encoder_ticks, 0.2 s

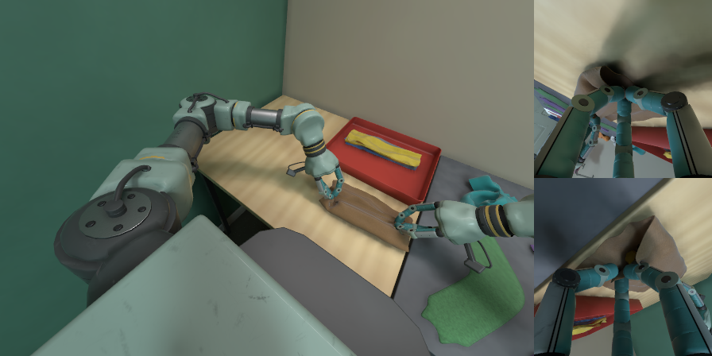R joints 84 45 -91 106 -94 67 104, 481 -96 29, 0 57 -83, -37 77 53, 4, tips 0 -15 144, 9 5 146, -5 1 147. L joints 77 48 -82 112 -102 72 107, 455 97 22, 0 -56 -83, 38 76 -52, 2, tips 0 12 145, 7 -3 147, -7 -2 147. Torso joints 251. Base. Camera 84 49 481, 49 41 -77, 64 -77 0
3007,2566,1010,3252,977,2805,3232,4,0,-15,144,9,5,146,-5,1,147,2922,2589,1110,3321,885,2863,3269,2,0,12,145,7,-3,147,-7,-2,147,251,0,0,2048

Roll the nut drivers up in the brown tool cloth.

3007,2567,1008,3251,975,2806,3230,23,0,-21,147,18,11,147,-18,11,147,2925,2591,1109,3323,885,2866,3269,20,0,20,147,17,-10,146,-17,-10,147,251,0,0,2048
